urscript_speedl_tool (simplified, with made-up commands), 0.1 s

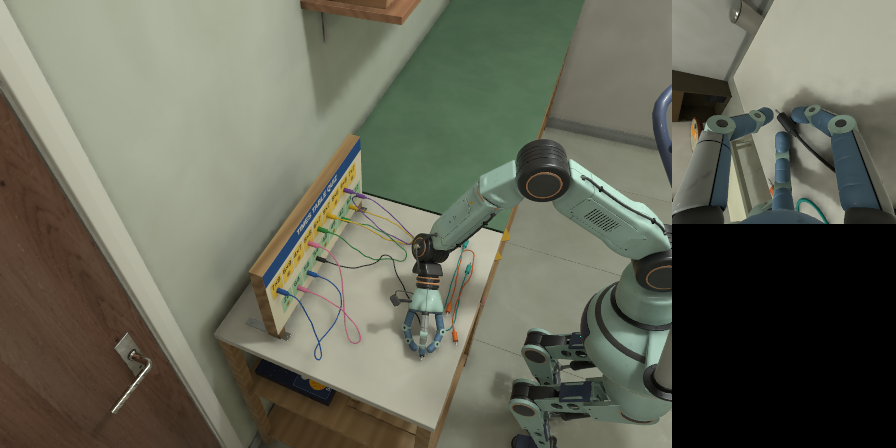R 148 1180 653, -13 64 -75, 11 77 63, 26, tips 0 -22 147, 19 8 146, -19 8 146. Base. Camera 1198, -4 73 68, 100 6 0

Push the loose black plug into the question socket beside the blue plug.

speedl(in_tool([0.000, 0.000, 0.000, 0.00, 0.00, 0.00]), a=5)
rq_move(211)
set_thumb([0.000, 0.034, 0.000])
set_index([-0.050, -0.035, -0.002])
set_middle([0.045, -0.027, 0.001])
set_base([0.000, 0.000, 0.00])
